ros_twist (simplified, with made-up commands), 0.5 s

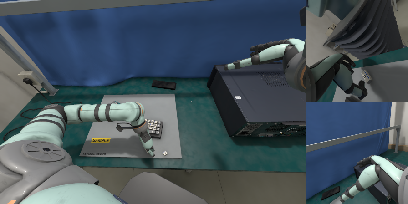R 450 -39 440, 44 70 -56, 86 -51 4, 81, tips 13 -10 103, 18 89 104, 3 90 105. L 274 162 47, 1 0 -100, 50 87 1, 30, tips 12 -10 91, 13 -69 91, 5 -37 63. Base. Camera 143 36 594, 55 31 -77, 43 -90 -6

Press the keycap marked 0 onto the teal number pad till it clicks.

right_twist: {linear: {x: -0.001, y: 0.001, z: 0.000}, angular: {x: 0.00, y: 0.00, z: 0.00}}
right_gripper: {position: 0.081}
right_thumb: {thumb_x: 0.000, thumb_y: 0.000, thumb_z: 0.000}
right_index: {index_x: 0.000, index_y: 0.000, index_z: 0.000}
right_middle: {middle_x: 0.000, middle_y: 0.000, middle_z: 0.000}
left_twist: {linear: {x: 0.001, y: 0.003, z: -0.043}, angular: {x: -0.01, y: 0.02, z: -0.01}}
left_gripper: {position: 0.027}
left_thumb: {thumb_x: 0.001, thumb_y: -0.007, thumb_z: -0.001}
left_index: {index_x: 0.001, index_y: 0.005, index_z: 0.000}
left_middle: {middle_x: 0.001, middle_y: 0.000, middle_z: -0.002}
cmd_vel: {linear: {x: 0.000, y: 0.000}, angular: {z: 0.000}}
